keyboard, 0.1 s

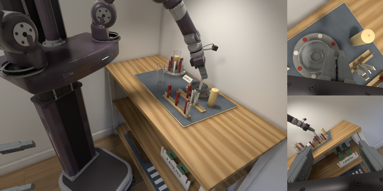R -278 389 245, 93 7 36, 31 38 -87, 94. L 344 439 823, 44 89 -15, -33 0 -95, 7. Base. Camera 1408, 1 57 82, 100 -2 0

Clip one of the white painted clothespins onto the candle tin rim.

L> x7
